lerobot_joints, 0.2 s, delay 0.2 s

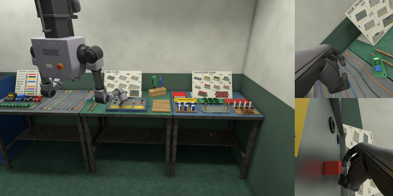R joints 7 -3 77 57 -28 -117, 590 -158 816, 77 -14 -62, 38 88 27, 2, tips 15 32 108, 21 54 110, 5 45 64, -12 43 57, -28 40 51. L joints 3 11 124 9 -90 6, 461 309 1006, 0 1 -100, -100 0 0, 9, tips 15 -29 108, 22 -63 110, 5 -44 74, -11 -40 66, -27 -38 60. Torso joints 552. Base. Camera -1017 -949 1599, 87 29 -40, 32 -95 -1
{"right_j1.pos": 6.6, "right_j2.pos": -3.1, "right_j3.pos": 77.0, "right_j4.pos": 57.3, "right_j5.pos": -28.2, "right_j6.pos": -117.5, "right_grip.pos": 2, "right_thumb_x.pos": 15.3, "right_thumb_y.pos": 32.5, "right_thumb_z.pos": 108.3, "right_index_x.pos": 21.4, "right_index_y.pos": 53.5, "right_index_z.pos": 110.3, "right_middle_x.pos": 5.0, "right_middle_y.pos": 44.7, "right_middle_z.pos": 63.5, "right_ring_x.pos": -11.7, "right_ring_y.pos": 42.7, "right_ring_z.pos": 56.5, "right_little_x.pos": -27.7, "right_little_y.pos": 39.9, "right_little_z.pos": 51.1, "left_j1.pos": 2.7, "left_j2.pos": 11.2, "left_j3.pos": 124.2, "left_j4.pos": 9.0, "left_j5.pos": -89.7, "left_j6.pos": 5.9, "left_grip.pos": 9, "left_thumb_x.pos": 15.2, "left_thumb_y.pos": -29.5, "left_thumb_z.pos": 107.9, "left_index_x.pos": 22.4, "left_index_y.pos": -63.2, "left_index_z.pos": 109.6, "left_middle_x.pos": 5.0, "left_middle_y.pos": -43.6, "left_middle_z.pos": 73.9, "left_ring_x.pos": -11.3, "left_ring_y.pos": -40.0, "left_ring_z.pos": 66.0, "left_little_x.pos": -27.1, "left_little_y.pos": -37.7, "left_little_z.pos": 59.5, "t1.pos": 552.5, "forward.pos": 0.0, "left.pos": 0.0, "turn_left.pos": 0.0}

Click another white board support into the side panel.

{"right_j1.pos": 6.6, "right_j2.pos": -3.1, "right_j3.pos": 77.1, "right_j4.pos": 57.3, "right_j5.pos": -28.3, "right_j6.pos": -117.5, "right_grip.pos": 5, "right_thumb_x.pos": 15.2, "right_thumb_y.pos": 29.6, "right_thumb_z.pos": 108.3, "right_index_x.pos": 21.5, "right_index_y.pos": 55.3, "right_index_z.pos": 110.5, "right_middle_x.pos": 5.0, "right_middle_y.pos": 44.6, "right_middle_z.pos": 63.6, "right_ring_x.pos": -11.8, "right_ring_y.pos": 42.6, "right_ring_z.pos": 56.6, "right_little_x.pos": -27.5, "right_little_y.pos": 39.9, "right_little_z.pos": 51.1, "left_j1.pos": 2.7, "left_j2.pos": 11.1, "left_j3.pos": 124.2, "left_j4.pos": 9.0, "left_j5.pos": -89.7, "left_j6.pos": 5.9, "left_grip.pos": 9, "left_thumb_x.pos": 14.9, "left_thumb_y.pos": -30.0, "left_thumb_z.pos": 107.7, "left_index_x.pos": 22.2, "left_index_y.pos": -63.2, "left_index_z.pos": 109.6, "left_middle_x.pos": 5.0, "left_middle_y.pos": -43.5, "left_middle_z.pos": 73.2, "left_ring_x.pos": -11.4, "left_ring_y.pos": -40.0, "left_ring_z.pos": 65.5, "left_little_x.pos": -27.2, "left_little_y.pos": -38.0, "left_little_z.pos": 59.2, "t1.pos": 552.4, "forward.pos": 0.0, "left.pos": 0.1, "turn_left.pos": 0.0}
